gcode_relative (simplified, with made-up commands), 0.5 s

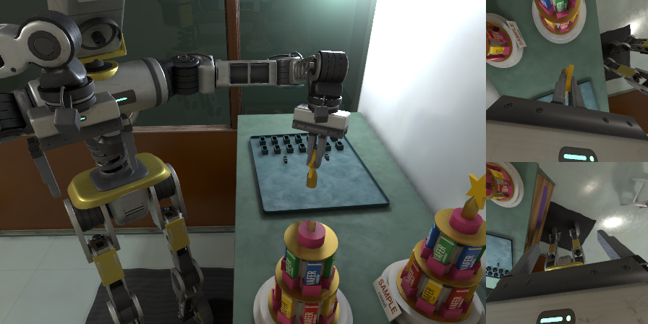R 389 -108 1219, 0 0 -100, 0 -100 0, 110. L 452 331 1104, 7 -16 -99, -90 -44 0, 7. Base. Camera 887 -159 1525, -69 47 -55, 57 82 -2

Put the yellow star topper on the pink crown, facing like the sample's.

T2 G91 G1 X76.7 Y-78.1 Z52.2 A0.3 B0.1 C17.5 S0.2
